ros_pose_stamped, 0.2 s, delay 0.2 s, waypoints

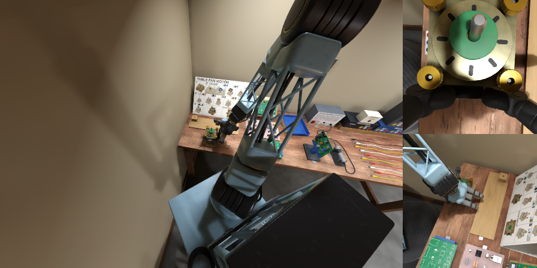R 430 -209 77, 23 26 -94, 76 -66 0, 28, tips 0 -28 158, 30 105 172, 0 23 160, -30 96 176. Base. Camera 5 167 835, 53 -29 -80, -49 -87 0
pose: {position: {x: 0.4302, y: -0.2095, z: 0.0767}, orientation: {x: -0.896, y: -0.409, z: -0.159, w: 0.071}}
gripper: {position: 0.0277}
thumb: {thumb_x: 0.0000, thumb_y: -0.0279, thumb_z: 0.1580}
index: {index_x: 0.0303, index_y: 0.1054, index_z: 0.1720}
middle: {middle_x: 0.0000, middle_y: 0.0231, middle_z: 0.1601}
ring: {ring_x: -0.0303, ring_y: 0.0961, ring_z: 0.1761}
base: {forward: 0.0000, left: 0.0000, turn_left: 0.000}

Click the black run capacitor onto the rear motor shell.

pose: {position: {x: 0.4306, y: -0.2089, z: 0.0645}, orientation: {x: -0.899, y: -0.402, z: -0.157, w: 0.073}}
gripper: {position: 0.0130}
thumb: {thumb_x: 0.0000, thumb_y: -0.0125, thumb_z: 0.1505}
index: {index_x: 0.0303, index_y: 0.1086, index_z: 0.1698}
middle: {middle_x: 0.0000, middle_y: -0.0018, middle_z: 0.1463}
ring: {ring_x: -0.0303, ring_y: 0.0957, ring_z: 0.1763}
base: {forward: 0.0001, left: 0.0000, turn_left: 0.000}
